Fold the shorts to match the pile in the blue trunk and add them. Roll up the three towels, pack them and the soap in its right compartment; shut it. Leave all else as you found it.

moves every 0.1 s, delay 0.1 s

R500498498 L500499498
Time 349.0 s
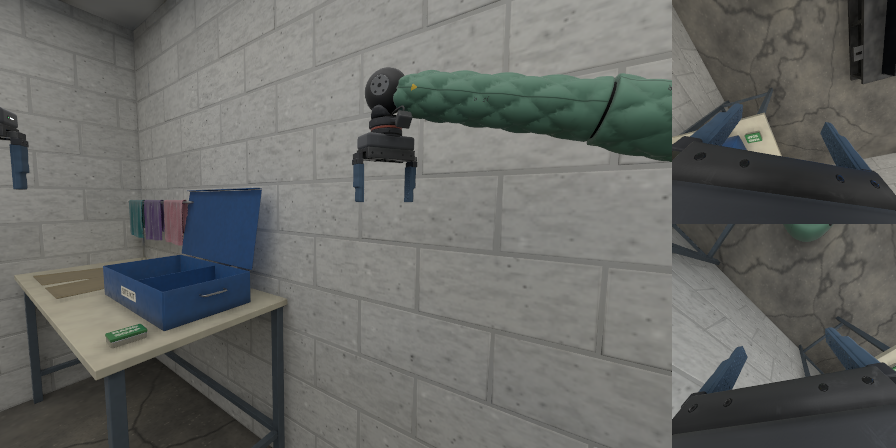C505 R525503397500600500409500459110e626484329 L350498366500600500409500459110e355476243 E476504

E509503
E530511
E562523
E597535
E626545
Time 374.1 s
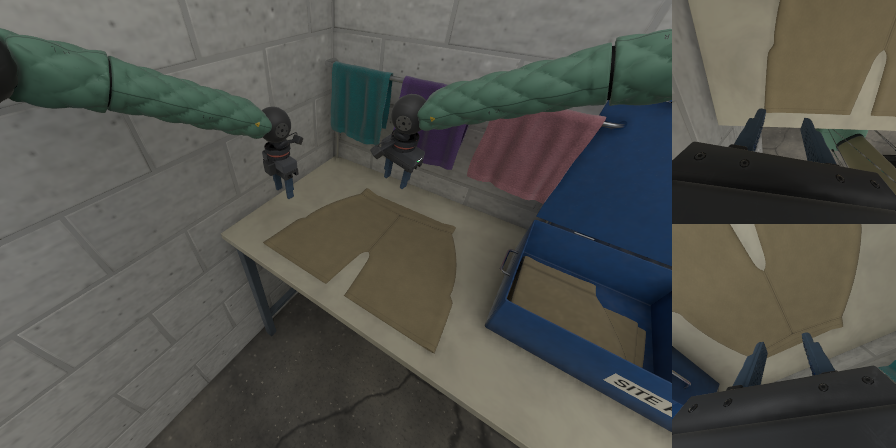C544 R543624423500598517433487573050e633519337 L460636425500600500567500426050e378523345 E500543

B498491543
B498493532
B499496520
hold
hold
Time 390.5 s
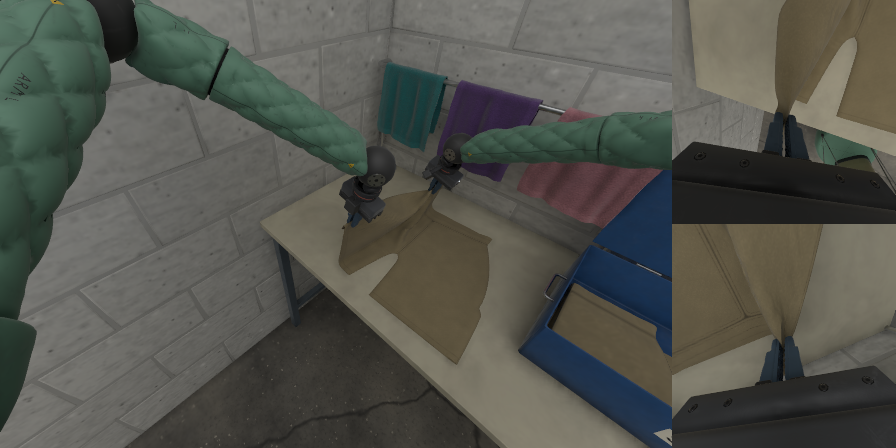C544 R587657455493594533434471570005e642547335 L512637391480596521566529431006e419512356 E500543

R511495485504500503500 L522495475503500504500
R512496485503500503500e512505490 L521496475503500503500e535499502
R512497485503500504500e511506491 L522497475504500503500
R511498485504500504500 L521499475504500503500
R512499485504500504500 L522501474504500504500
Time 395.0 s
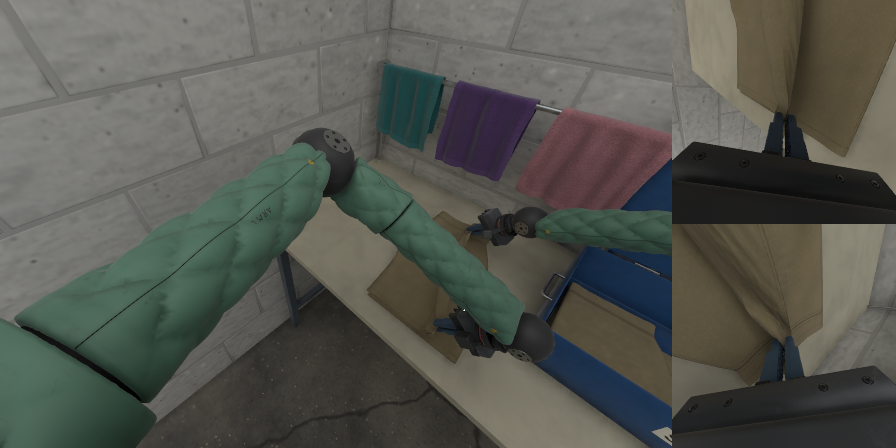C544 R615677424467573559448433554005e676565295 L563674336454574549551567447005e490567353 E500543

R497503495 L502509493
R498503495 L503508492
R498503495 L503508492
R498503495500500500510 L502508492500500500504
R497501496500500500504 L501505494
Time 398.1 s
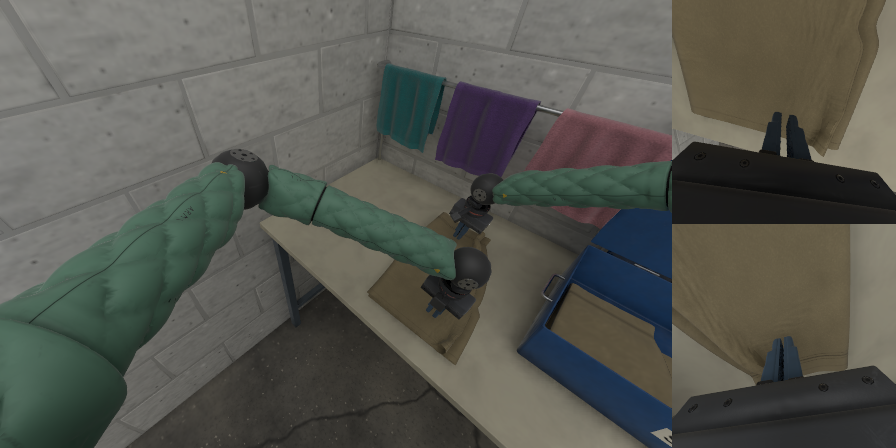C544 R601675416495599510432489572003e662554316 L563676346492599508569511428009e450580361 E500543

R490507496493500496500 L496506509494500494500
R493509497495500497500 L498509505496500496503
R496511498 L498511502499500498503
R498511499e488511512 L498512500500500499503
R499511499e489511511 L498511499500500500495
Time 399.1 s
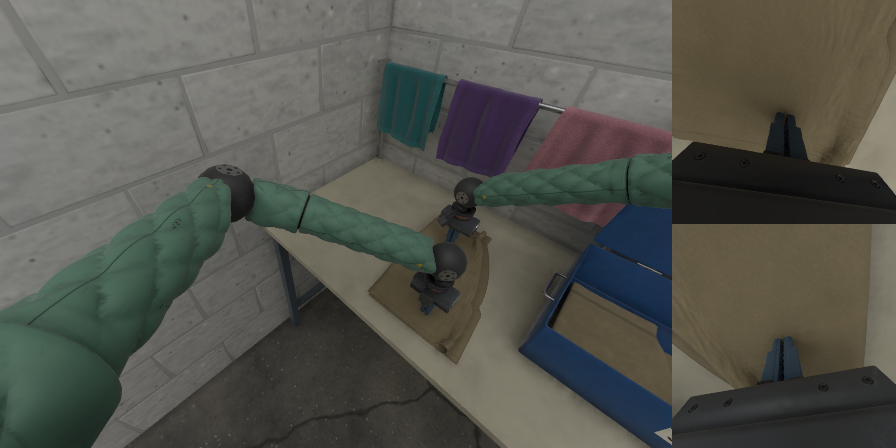C544 R597683415500600500431500573003e654556325 L562683350500600500569500428003e442588360 E500543

R513498488e510517489 L509498487
R513499487e509515490 L510498487
R512500488 L509500487
R511498489 L509498488
R512497489 L508498487
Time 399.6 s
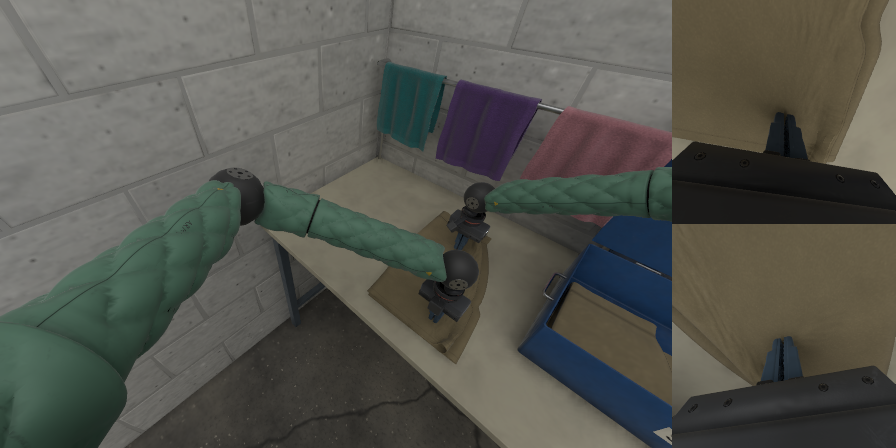C544 R604683409500600500431500573003e660559319 L567684345500600500569500428003e447589360 E500543

R512498488 L508499487
R513498488 L509498487
R512498487 L509498487
R512498487 L510499486
R511498489 L508499488
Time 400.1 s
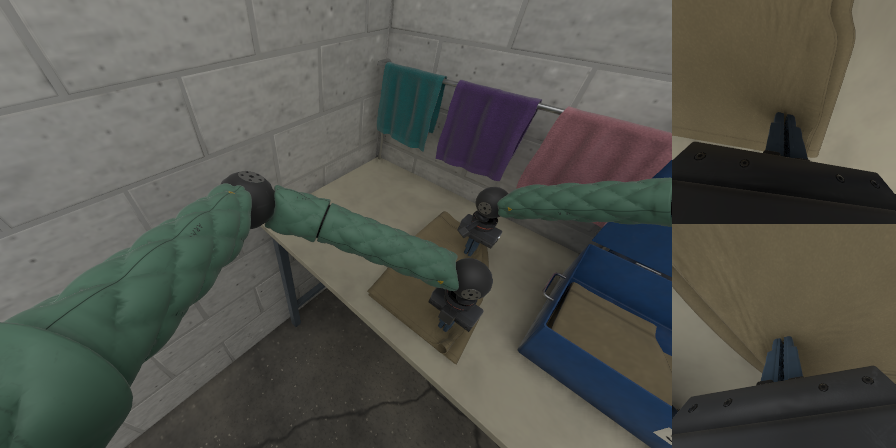C544 R610683404500600500431500573003e665559312 L572684339500600500569500428003e452591359 E500543

R507498493 L505499492
L501498497
hold
hold
hold
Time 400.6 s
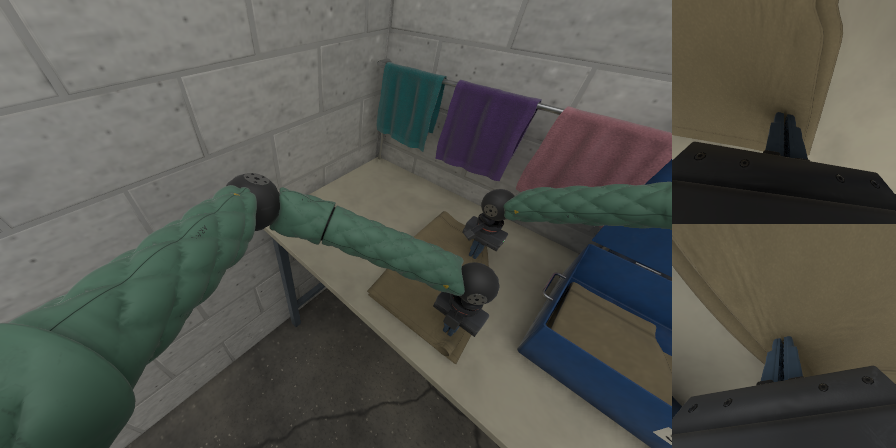C544 R613684402500600500431500573003e667559309 L574684336500600500569500428003e455591358 E500543

hold
R499496498
R498496498
hold
hold
hold
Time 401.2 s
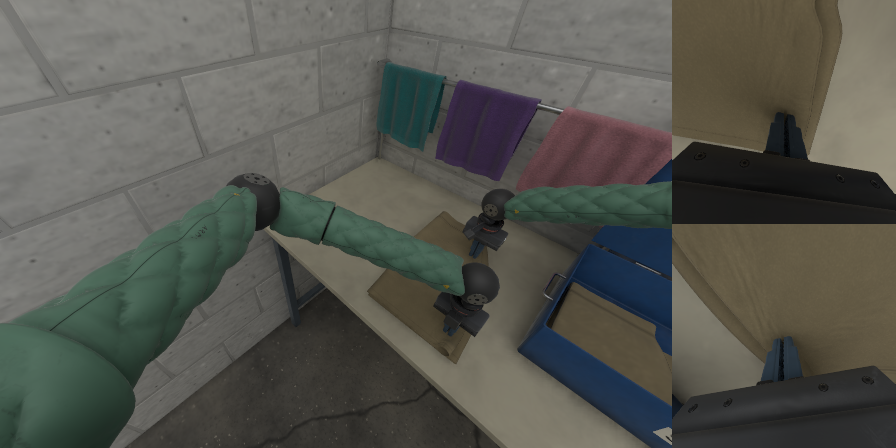C544 R613683401500600500431500573003e667558309 L574684336500600500569500428003e455591358 E500543

R503498494 L502499492
R508499489 L505499486
R511499487 L506498482
R511498487 L506497483
R510494488 L505495485500501500500
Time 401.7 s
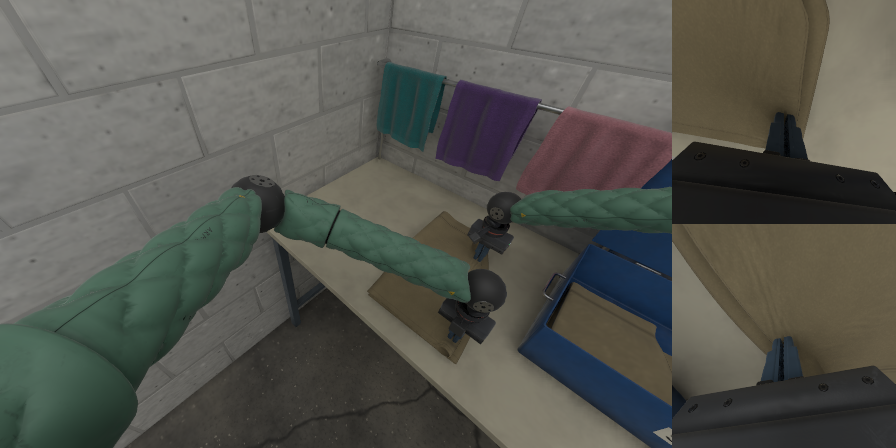C544 R616683398500600500431500573003e670558306 L576684331500600500569500428003e457592358 E500543

R507492490500501500500 L504493488
R503493494 L501493493500501500500
R501496497 L499496497
R499498499
hold
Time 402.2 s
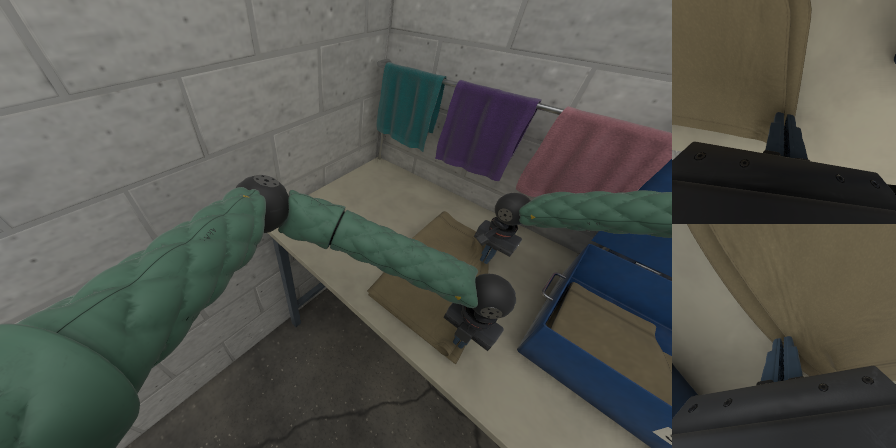C544 R619681395500600500432500573003e673558302 L577682328500600500568500427003e459592358 E500543

hold
hold
R501487497500502500506e498496503 L500487498500502500505e503503498
R503475495500504500508 L499476498500504500508e502486503
R503466494500506500500 L496470501500506499500
R502467493500508500511 L492470506500508499506
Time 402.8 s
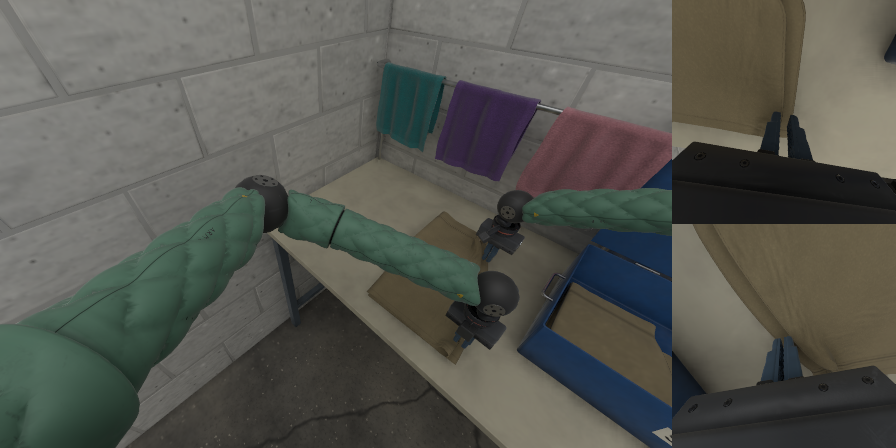C544 R620678394500600500434500575007e674556299 L577678327500600500566500425011e459590358 E500543

R502470493500511500500 L486474513500510500500
R502475492500512501506 L481479520500513499507
R504479489500514501500 L476485526499515499500
R504481488501516501507 L474488528499516499506
R504482488501516501500 L474488528499515499500
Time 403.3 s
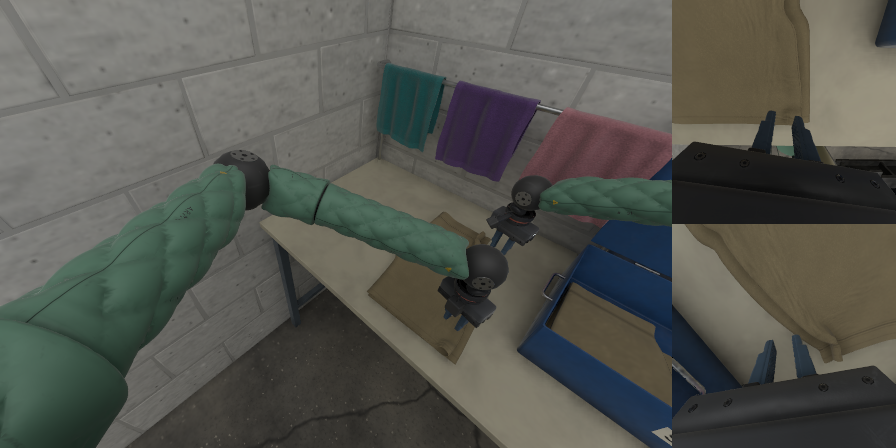C544 R621664391499600501450499586024e679552291 L570666336501600499550499413024e449580362 E500543

R504483487501516502506e505497489 L473488529500516498507
R505482487501516502500 L473488529499516498500
R504481487501516502507 L473488530499516499506
R505482488500516501500 L474488529500516499500
R504483488500516501506 L474489529500516499507
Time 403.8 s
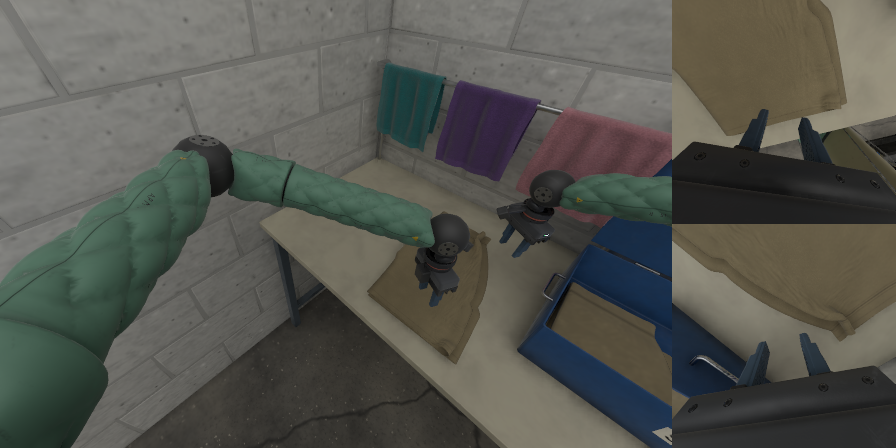C544 R624655385496600503477496597044e684550281 L557661351504600497523496403043e433573363 E500543

R502485488500516501500 L476490529499516498500
R499486487501516502503 L480490528499516498500
R494489486500516502500 L487491526500516498500
R490493485500516502503 L494491525500515498505
R485496485500515502500 L500493524500515498500
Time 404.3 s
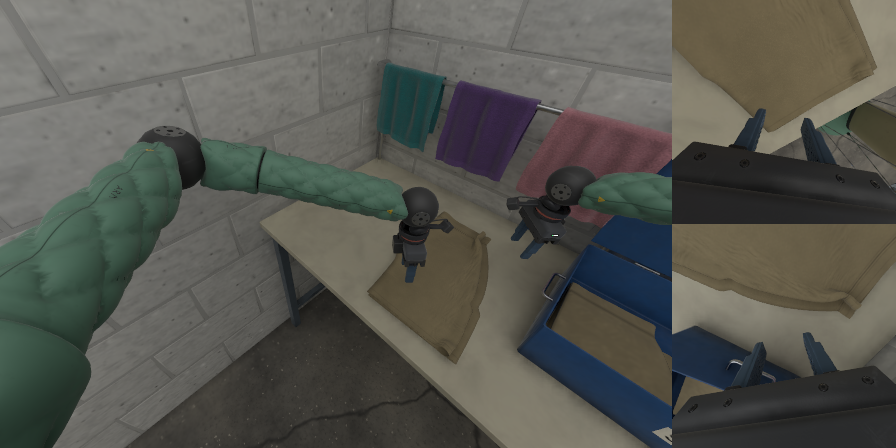C544 R625649379495600505506495600053e687551271 L546656366505600495494495400050e421569363 E500543

R483498486500515502503 L503494523501515498503
R481498486500515502500e498498505 L505493523501516498500
R481498485500515502503 L505493522501516498503e514498502
R480497484500516502500 L505493522500516498500e513501501
R481498484499515502503 L504493522500515498503e514503501
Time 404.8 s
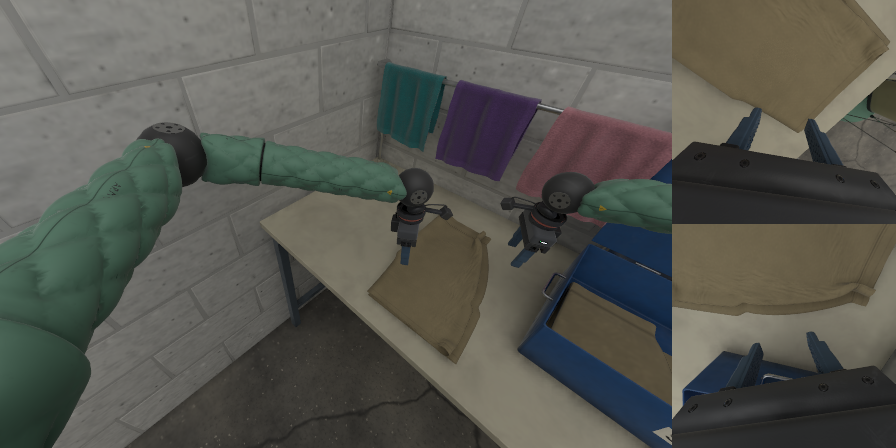C544 R617648372493600507533496594062e688550269 L548653379507600493467496406061e422567363 E500543

R481498484500515502500 L504493524500515498500
R482499485500515502500 L505494523501515498503
R482498485500515502500 L506493522501515498500
R482499485500515502505 L505493522501515498503
R481499485500516502500 L504493523501515497500
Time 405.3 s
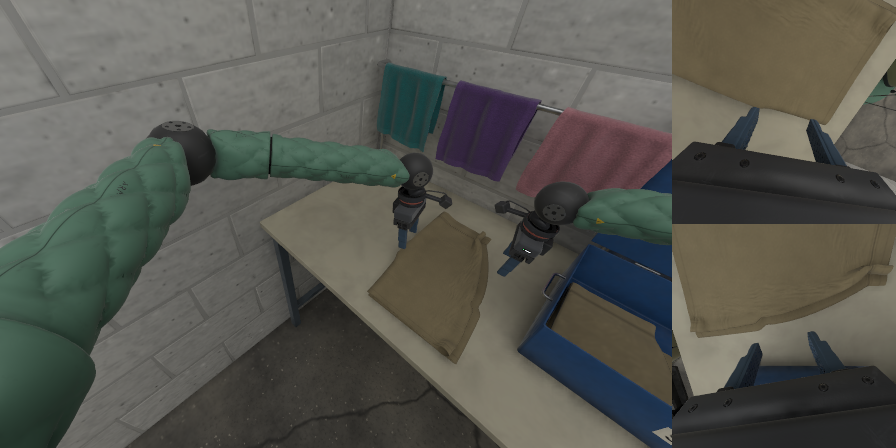C544 R608648364492599509558498582065e689551267 L551651391508599491442498418067e427567364 E500543

R482498486500515502500 L503494521500514497500
R488498491499509502500 L502495513500509499500
R495498496 L501497504
R499498498500500500500 L500498499501501500500
hold
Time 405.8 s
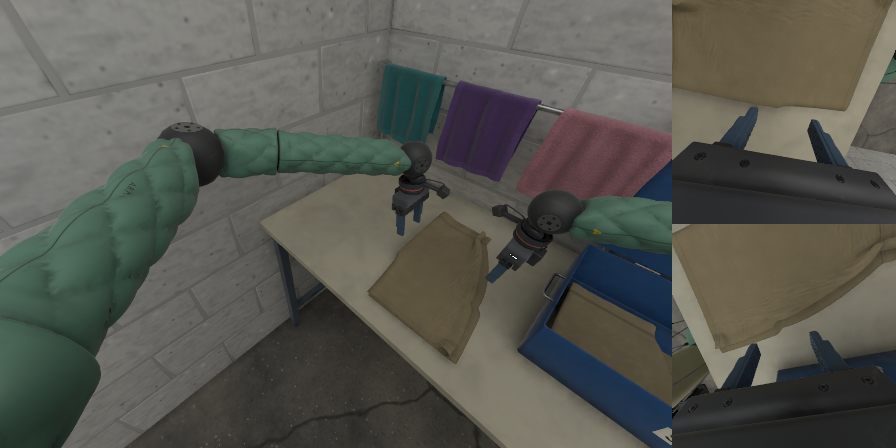C544 R601648359490599510572500569070e689552267 L553649400509599490428500431070e430568364 E500543

R499499499
hold
hold
hold
R498499499
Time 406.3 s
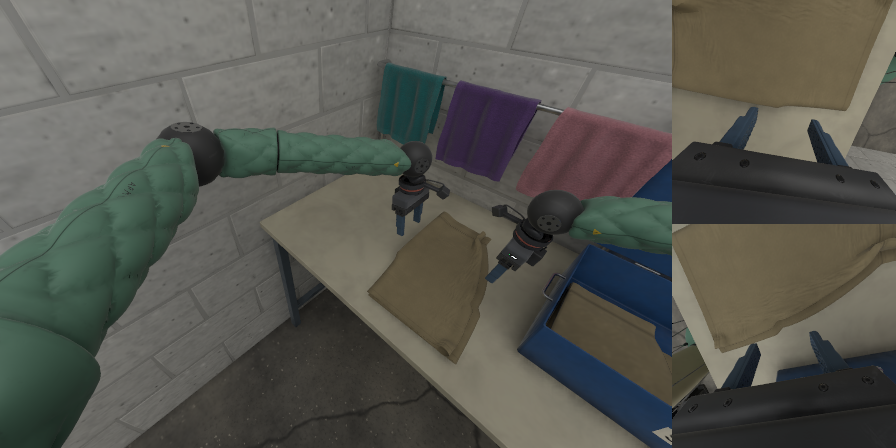C544 R601648359490599510572500569070e689552267 L553649400509599490427500431070e430568364 E500543

L499498499
hold
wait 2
R498498500 L497499499
R497498501 L496499500500499500500 B500500498
R495499501500499500500 L494498500 B500501496
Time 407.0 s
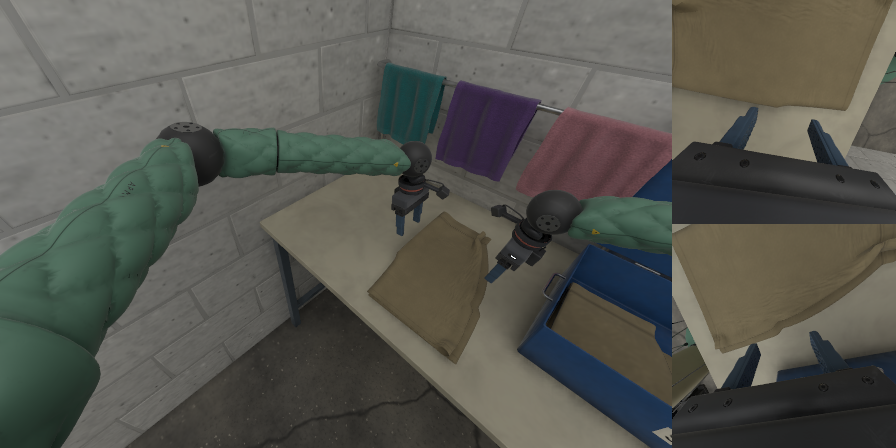C544 R601648360490599510572500569070e688552267 L553649400509599490428500431070e430568364 E500543

R495499501 L494498500500499500500 B501501495
R493498502500499500500 L492498500500499500500 B501501495
R492498504500499500500 L490499501500498500500 B501500493
R491499504500498500500 L488499501 B501501492
R490498504500498500500 L487498501500498500500 B501501490
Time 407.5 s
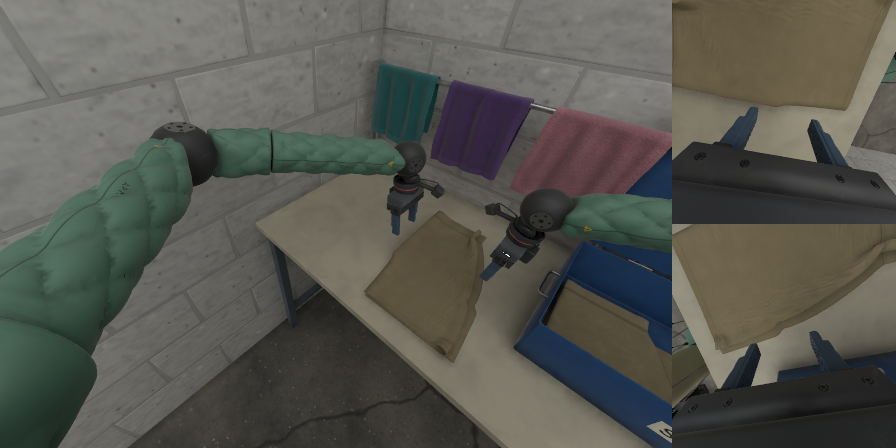C544 R598648361490599510571500570070e687552271 L549649401510599490429500429070e427568363 E500543

R489498505500498500500 L486498501500498499500 B501501489
R488497506500498500500 L485498501500498499500 B501501488
R487498506501497500500 L483498502500497500500 B501501487
R485498506501497500500e491496522 L482498502500497500500 B502501486
R485498506500497500500 L481498501500497500500 B502502485
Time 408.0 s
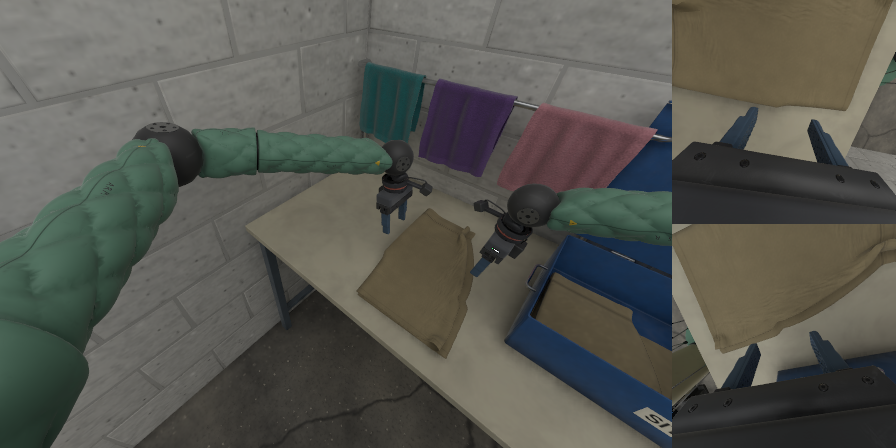C544 R593648365490599510568500574070e685551278 L542649402510599491432500426070e420567362 E500543

R484498508500497500500 L480499502500497500500 B502502484
R482499508500496500500 L478498502500497500500 B502502483
R481499507500496500500 L477498501500496500500 B502502482
R481498507500497500500 L476498501500496500500e486498497 B502502481
R480498508500496500500 L475498500500496500500e486498497 B502502481
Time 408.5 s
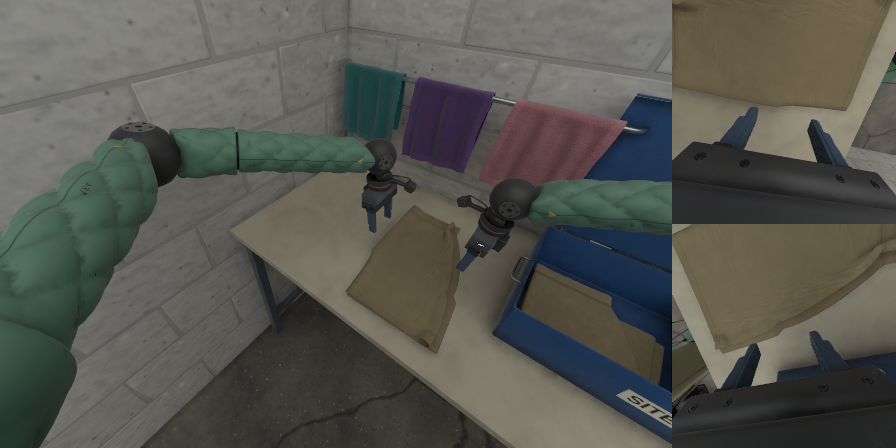C544 R584648369489599509563500578070e681549288 L532648403511599491437500422070e410567360 E500543

R479498508500496500500 L475498500500496500500e487501497 B502502480
R477499508500496500500 L473500500500496500500e485505496 B502502479
R477498508501496500500 L472499500500496500500 B503502478
R476498509500495500500 L470498500500496500500 B503502477
R475498508500495500500 L471498499500495500500 B503502476
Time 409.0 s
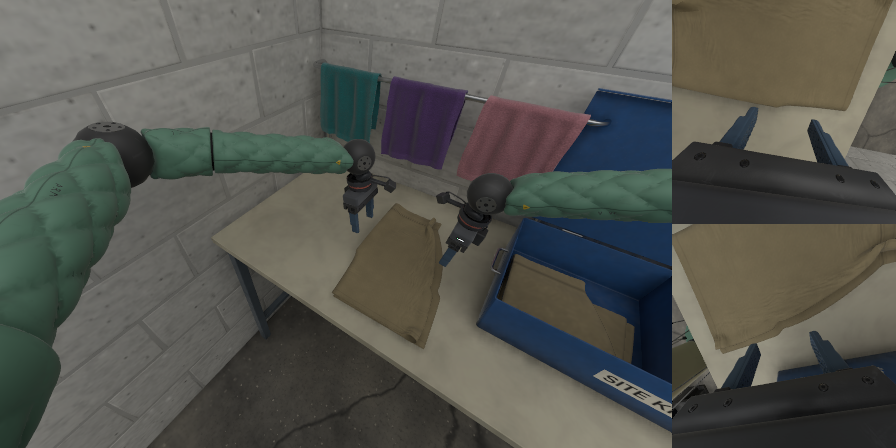C544 R574648374488599508557500582070e675548299 L518649404512599492443500418070e398565357 E500543

R475499507500495500500 L470498499500495500500 B503503477
R475499507500495500500e479498529 L470498497500495500500 B503503476
R473498508500495500500 L468498497500495500500 B503503475
R473497507501495500500 L468499497500495500500 B503502475
R472499506500495500500 L468499497500495500500 B503502474
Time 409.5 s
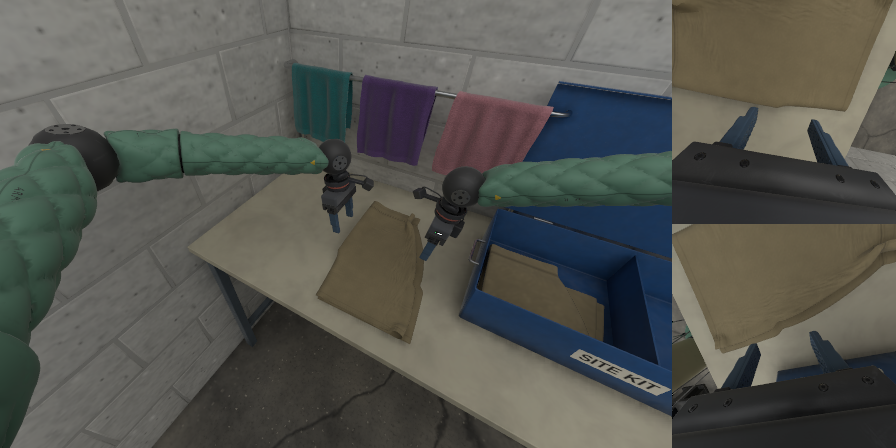C544 R561648378488599507550500587070e667546311 L503648403512599493450500413070e385564352 E500543

R472499506500495500500 L469499495500495501500e481499491 B503503474
R472498506500495500500 L468499495500495501500e480498490 B503503474
R472498505501495500500 L467498495500495500500 B503503474
R471499504501495500500 L467499494500495500500 B503502474
R471499503500495500500 L468498493500495500500 B503503474
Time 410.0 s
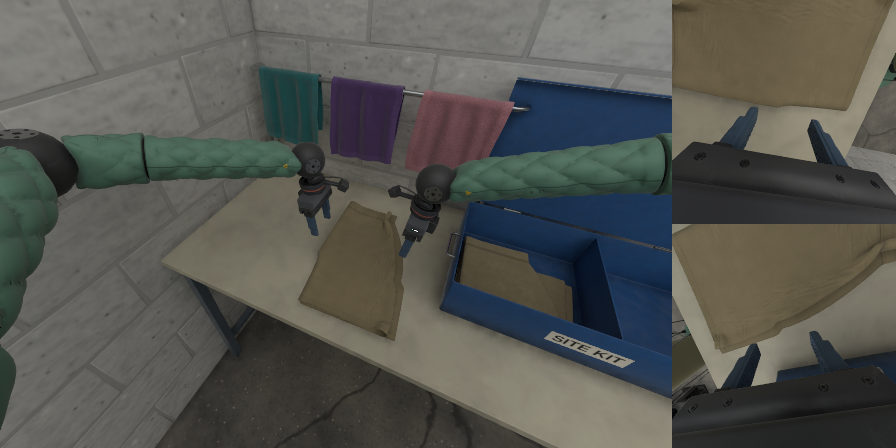C544 R547649382487599506542500591070e657546323 L487649401512599494459500409070e372563345 E500543

R471498503500495500500 L468498492500495500500 B503503474
R471498503500495500500e474501524 L468499492500495500500 B503503474
R471498503500495500500e472501524 L468499492500494500500 B503502474
R471498502500495500500e472502523 L469498491500495500500 B503502473
R472499501500495500500e474504521 L469499490500495500500 B503503474
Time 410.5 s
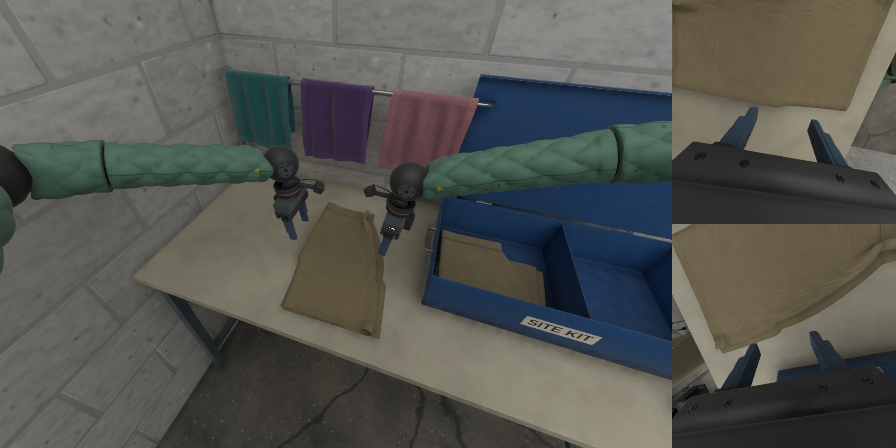C544 R532649384487599504533500594070e647546333 L471649398513599496468500405070e358563337 E500543

R473498501500495500500 L471498490500495500500 B503503475
R472499500500495500500 L470499489500495500500 B503503475
R472499500501495500500 L471500489500495500500 B502502475
R474498500501495500500 L472498489500495500500 B502502476
R475499499500495500500 L473498488500495500500 B503502476
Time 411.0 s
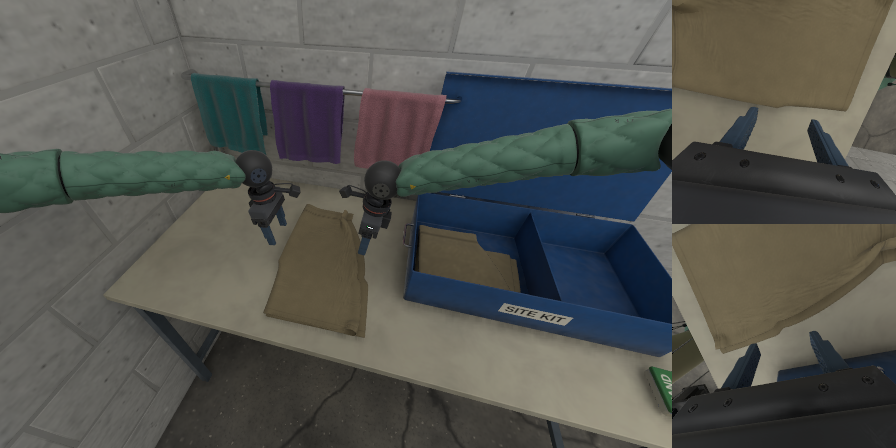C544 R518649385487599504524500597070e636547341 L456650393514599497476501403070e347563326 E500543

R476499498500495500500 L475498488500496500500e486499486 B503503477
R476499498500495501500e476503514 L476499489500496500500 B503503477
R477499498500496501500 L476499489500496500500 B502502478
R477498497500496500500 L477497489500495500500 B502502479
R479498496500496500500 L479498488500496501500 B502502480
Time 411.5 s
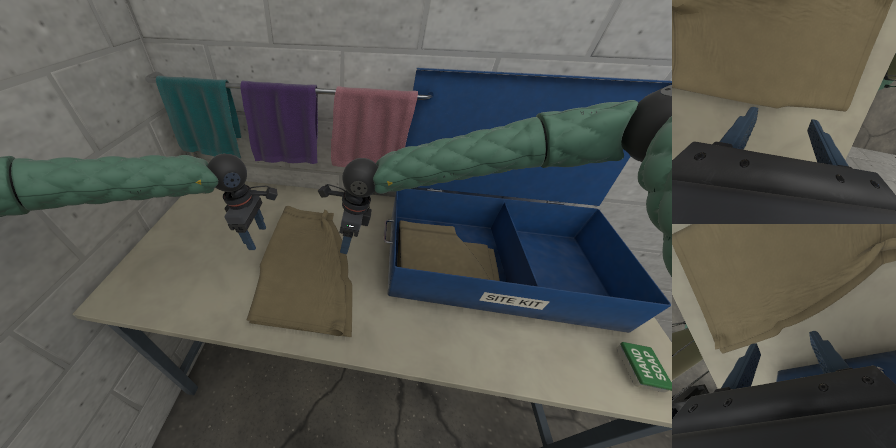C544 R506648384486599502516500599070e626546347 L443648388514599498484501401070e337561316 E500543

R480498496500496500500 L480498488500496501500 B503502480
R481499497500496500500 L480499489500496500500 B502502480
R482499497500496500500 L482498490500496500500 B502502482
R483499497500497500500 L483498489500497500500e492498489 B502502483
R483498496501497501500 L484498488500497500500 B502502484
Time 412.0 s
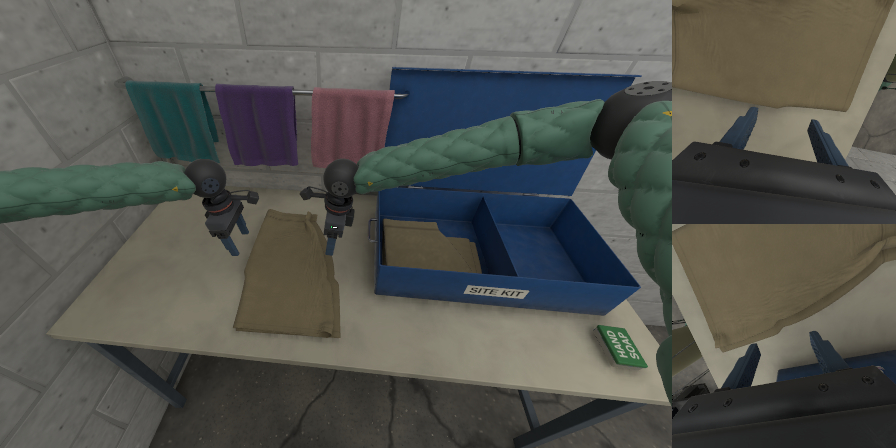C544 R495648383487599501509500600070e617547352 L433648382514599499491501400070e329561306 E500543

R485499497501497501500 L484499490500497500500 B502501485
R486499496500497500500 L486499490499497500500 B502501486
R488498497500498500500 L488498491 B501501487
R489498497500498500500 L490498491500498500500 B501502488
R489498496500498500500 L490498492 B501501489
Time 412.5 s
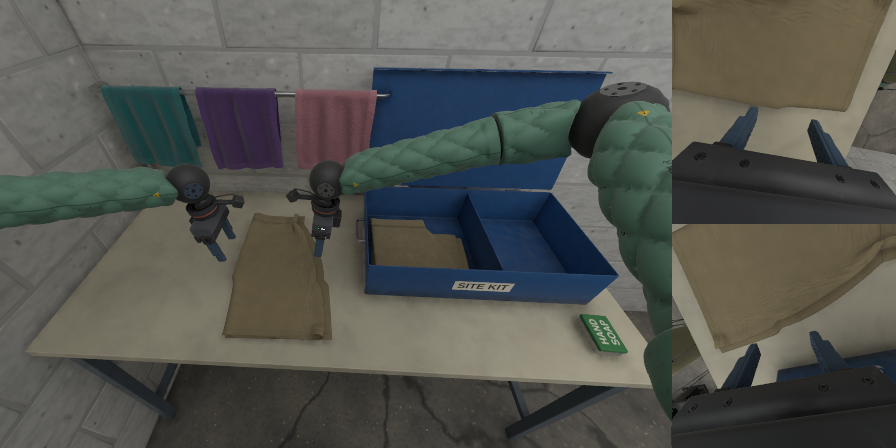C544 R488648382486599501505500600070e611548355 L425649378514599499495500400070e324560299 E500543

R490499496500498500500 L490498493500498501500 B501501490
R492499497500498500500e487503505 L493499494500498501500 B501501492
R494499498e490502504 L495499494500498500500 B501501493
R494498498 L495499495 B501501494
R497500497500499500500 L496499495500499500500 B501500495
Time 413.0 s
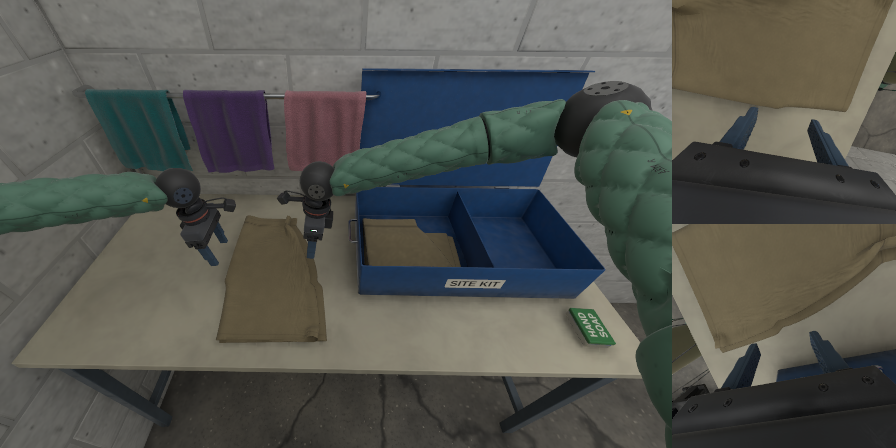C544 R483649381486599500501500600070e606549357 L421649375514599500499500400070e322560294 E500543

R498498498 L498498496 B500500497
R499498498 L499498497 B500500498
hold
hold
hold
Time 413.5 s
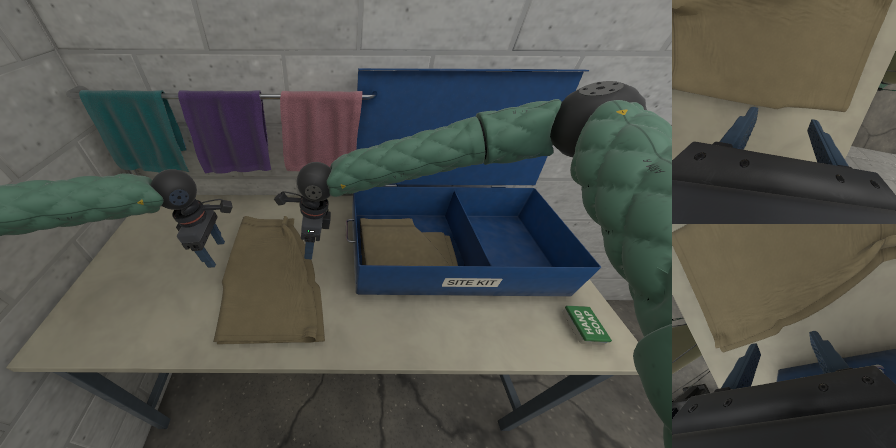C544 R482649381487599500501500600070e605549357 L419649374514599500499500400070e321560293 E500543

hold
Le504493508
Le505484511
Le506481512
hold
Re494502502 Le507482512
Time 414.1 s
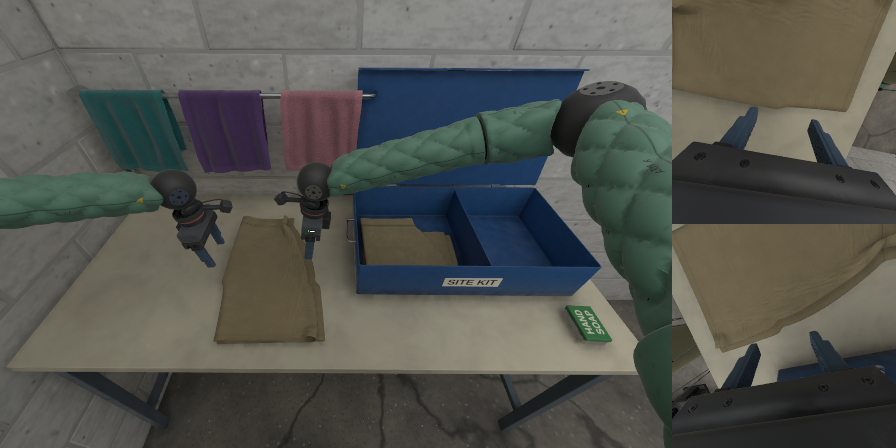C544 R482649381487599500501500600070e605550357 L419650374514599500500500400070e321555294 E500543

Le508479513
Le509476514
Le509481513
Le510480513
L501499498e510481513
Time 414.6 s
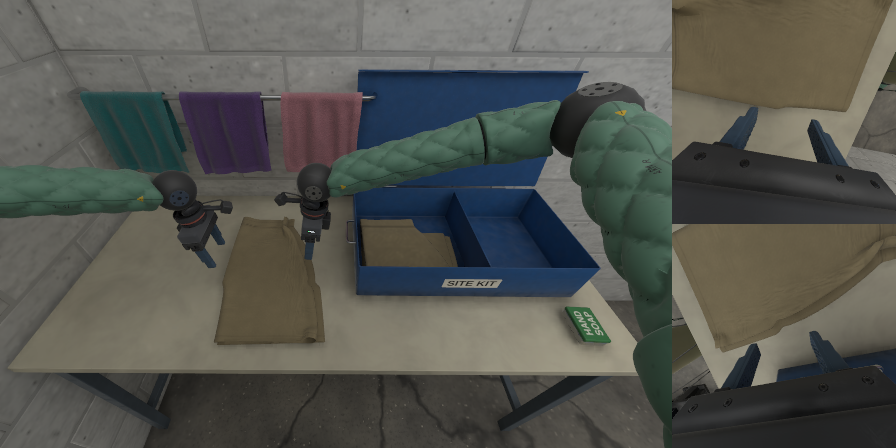C544 R482649381486599500501500600070e605549357 L419650374514599500500500400070e324545297 E500543

Le511480513
Le512479514
hold
hold
hold
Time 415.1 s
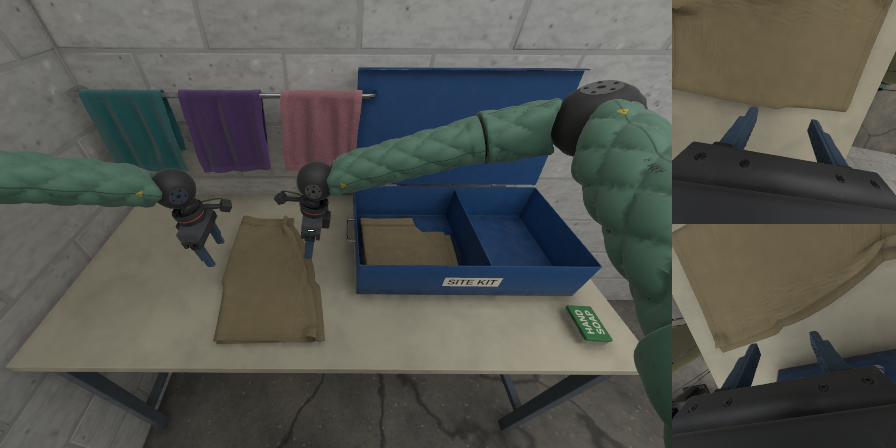C544 R481648381486599500501500600070e605549357 L419649374514599500500500400070e327534300 E500543

R495513498 L501513502e503517510
R490528498 L501527505e504533513
R487538498 L500537506e503544512
R488536500 L500536507e503542510
R488535499e486517504 L501535506e507532513
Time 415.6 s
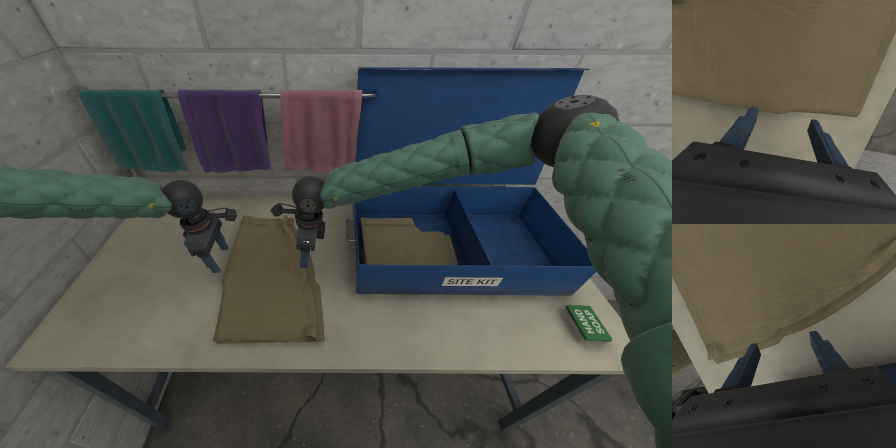C544 R477660381487599500501500600070e600555359 L419660377514599500499500400070e327544303 E500543

R488534498e480528504 L502534506
R488535497e480533503 L502533506
R488534498e480532502 L502532506
R493524499501500501500e483520502 L501524503
R497516498e489514501 L501515500
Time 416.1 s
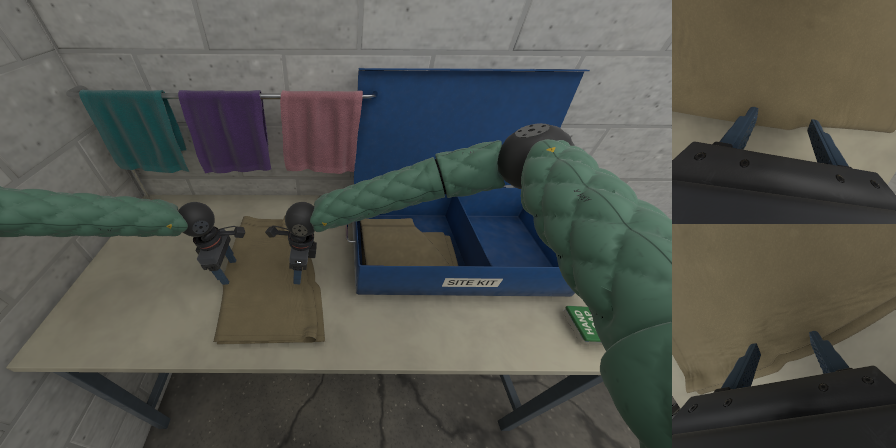C544 R471679380486599500501500600070e591567360 L420679380514599500499500400070e330556308 E500543

R500508499e494511500 L500509499
R501507498 L500507499
R502509499 L501508498
R502509499 L501508499
R501505499 L501505499
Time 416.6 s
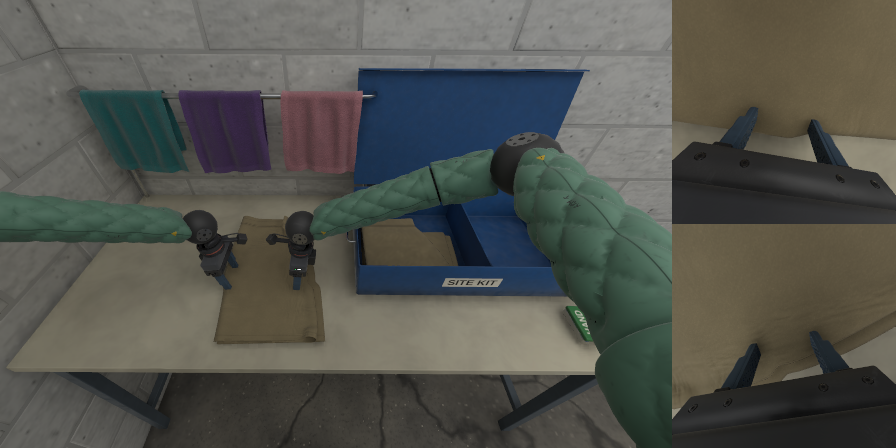C544 R471685380486599500500500600070e589571360 L419685380514599500499500400070e332559310 E500543

hold
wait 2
R501501499 L500501499
R501502499500500500490 L500502499499499500490
R501502499500500500490 L501502499499499500490
R501502499500500500490 L500502499500500500490
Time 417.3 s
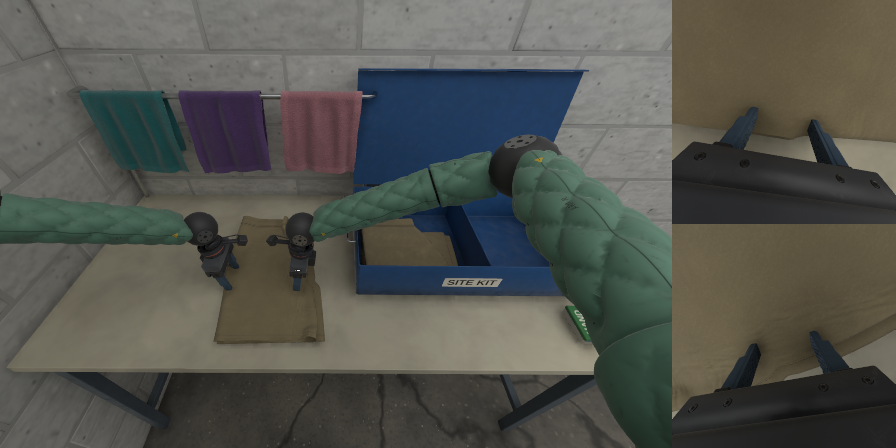C544 R470685381486599500500500600070e589572361 L419686381514599500500500400070e332560311 E500543

L500502498500500501490
R501502500500500500493 L500501498
hold
R501502499500500500491 L501501498499500500492
hold
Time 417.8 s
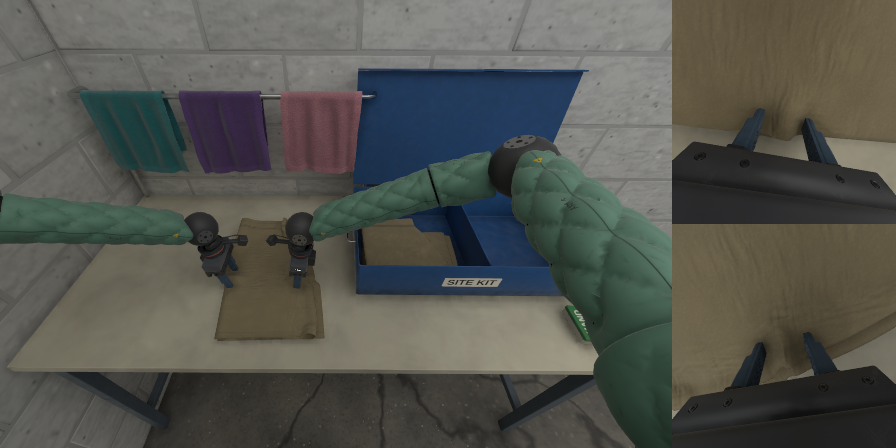C544 R470685381486599500500500600053e589572361 L419686381514599501500501400053e332560311 E500543

hold
R501502499500500500493 L501501498499500500492
hold
hold
hold
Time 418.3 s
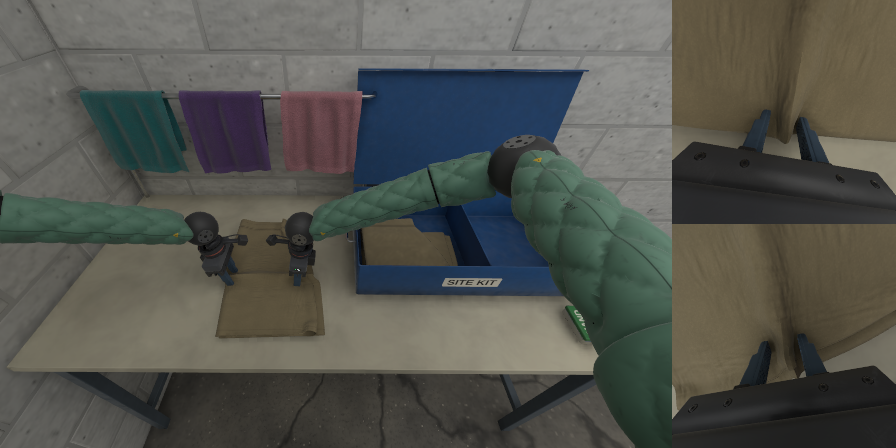C544 R470685381486599500500500600039e589572361 L419686381514599500500500400038e332560311 E500543

R502502498500500500490 L500501498500500500492
R502502498500500500490
hold
hold
R501502499500500500493 L501502498499500500490
L501502498499500500490
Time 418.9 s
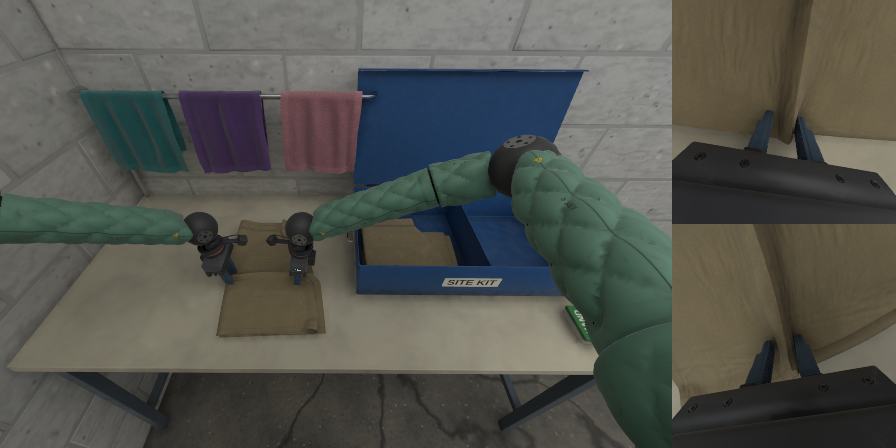C544 R470685381486599500500500600029e589572361 L419685381514599501500501400030e332560311 E500543

hold
L500502498
R502502499500500500490 L500502498500500501492
R502502499500500500490
hold
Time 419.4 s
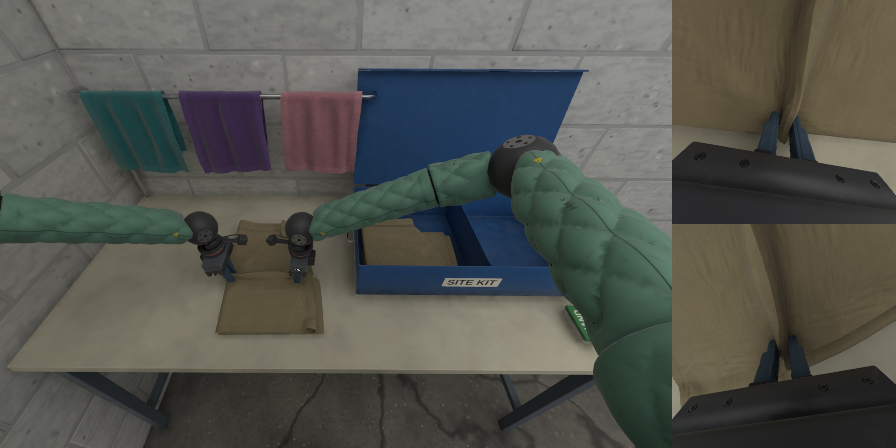C544 R470685381486599500500500600015e589572361 L419685381514599500500500400015e332560311 E500543

hold
R501502499500500500493 L500502498499500500492
hold
R502502498
R502502498
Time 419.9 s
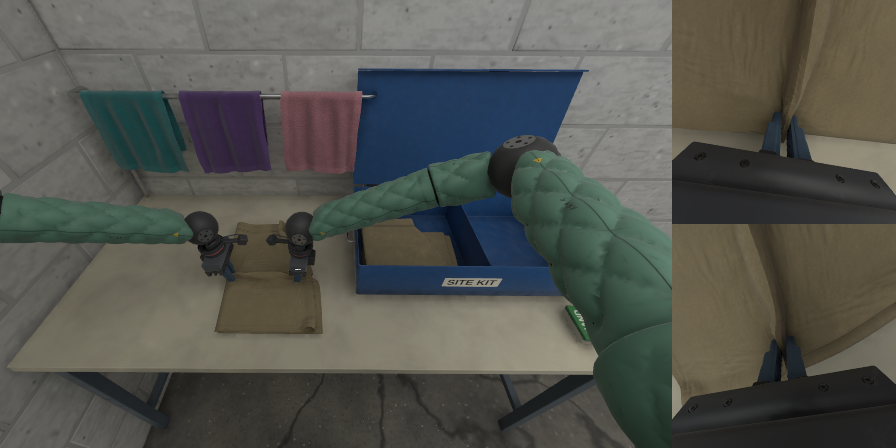C544 R470685381486599500500500600009e589573361 L419685381514599500500500400009e332560311 E500543

L500502498500500500495
L500502498500500500495
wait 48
R502501498 L500501498
R502498498 L500498498
R502495498 L500495498
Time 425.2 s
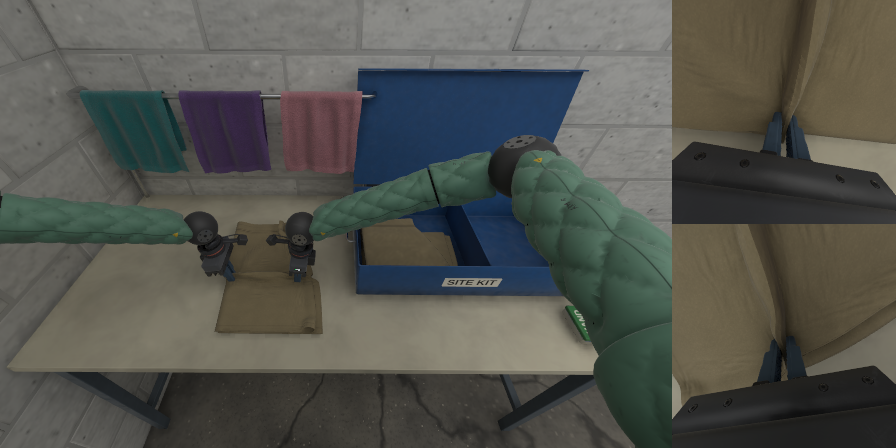C544 R470685381486599500500500600009e589572361 L419685381514599500500500400008e332560311 E500543

R502493499 L501493498
R502488499 L501488498
R501481498 L501481499
R501476498e497498501 L501475499e500490501
R501474498e500490501 L501474498
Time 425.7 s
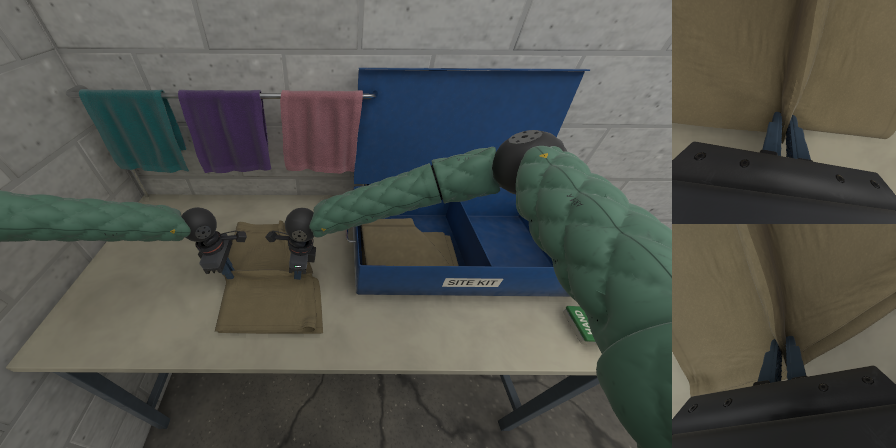C544 R471681380486599500500500600008e590569360 L420681380514599500500500400008e331558309 E500543

R501473499e500487501 L501473499
R501474500e500487501 L501474499
R501481499e498494501 L500480499
Re497497501
hold
